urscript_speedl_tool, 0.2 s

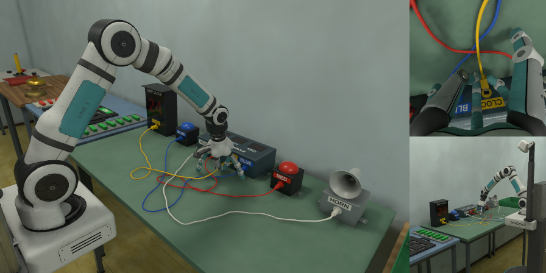R 78 549 928, 14 97 20, 35 -24 91, 7, tips 0 -1 143, 89 -29 145, 18 17 145, -8 5 146, -89 -29 145. Base. Camera 582, 1 41 91, 100 -2 0

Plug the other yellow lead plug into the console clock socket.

speedl(in_tool([-0.012, 0.027, 0.008, -0.02, -0.03, 0.03]), a=5)
rq_move(245)
set_thumb([0.000, 0.000, 0.000])
set_index([0.000, 0.000, 0.000])
set_middle([0.000, 0.000, 0.000])
set_ring([0.000, 0.000, 0.000])
set_little([0.000, 0.000, 0.000])
set_base([0.000, 0.000, 0.00])
